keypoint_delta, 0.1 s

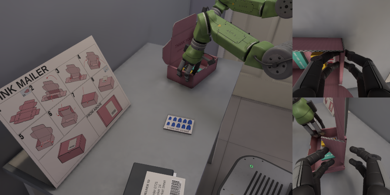R 234 491 1110, -60 61 -51, -64 0 76, 52, tips 18 -38 146, 18 29 147, -18 29 147, -18 -27 146. L 171 565 905, -21 97 10, -64 -7 -76, 3, tips 19 10 146, 18 -9 145, -18 -9 145, -18 10 145. Base. Camera 612, 0 60 80, 100 0 0

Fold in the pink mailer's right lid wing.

R501500500501500498497500505t501498499i500501500m500501500r500498500 L500504500504501502498501495t500475486i500533480m500533480r500466478 B500500500
